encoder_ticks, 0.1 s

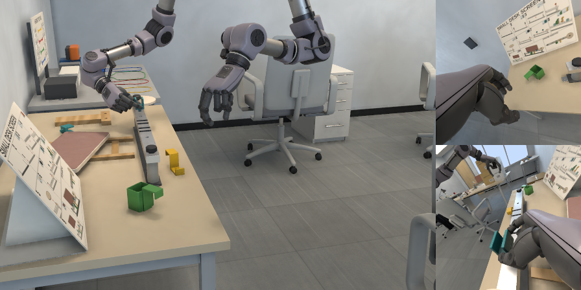R joints -4 23 83 80 -99 -35, 249 -241 890, -70 44 -56, 58 81 -10, 21, tips 15 21 124, 22 69 125, 5 45 63, -12 43 55, -28 40 51. L joints -17 18 123 11 -69 10, 390 330 992, 0 0 -100, -100 0 0, 47, tips 15 -16 125, 23 -77 126, 5 -78 126, -11 -40 66, -27 -38 59. Torso joints 628. Base. Camera 1199 1173 1336, -65 -68 -34, -72 70 -1
1997,2310,2994,2962,924,1646,21,15,21,124,22,69,125,5,45,63,-12,43,55,-28,40,51,1857,2250,3452,2176,1265,2162,47,15,-16,125,23,-77,126,5,-78,126,-11,-40,66,-27,-38,59,628,0,0,2048

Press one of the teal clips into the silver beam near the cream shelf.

2000,2306,2985,2953,926,1640,5,22,56,112,19,35,110,5,45,63,-12,43,55,-28,41,51,1857,2250,3452,2177,1265,2163,46,15,-16,125,23,-78,125,5,-79,126,-12,-40,66,-27,-38,59,628,0,0,2048
